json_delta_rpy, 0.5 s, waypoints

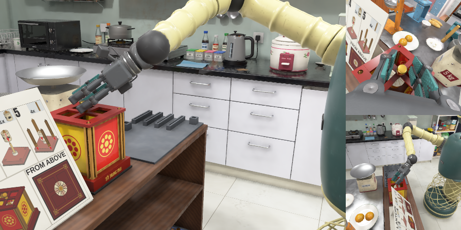R 785 237 216, 71 40 -58, 50 -87 0, 42. Base. Camera 209 948 468, 38 -87 -31, -91 -41 1

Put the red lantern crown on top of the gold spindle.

{"arm": {"position": {"x": -66.7, "y": -36.9, "z": 64.8}, "grip": 0.57}, "base": {"forward": -0.5, "left": 0.1, "turn_left": 0.0}}
